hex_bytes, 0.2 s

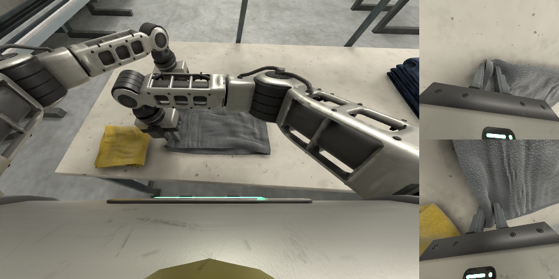R -124 415 227, 19 98 -1, 98 -19 -6, 22. L -115 415 433, 19 98 -1, 98 -19 -5, 21. Base. Head 0 62. Camera 1231, 0 88 47, 100 0 0

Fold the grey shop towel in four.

7FE8078097E4810803D458008158027DE803803CF8800800800800800
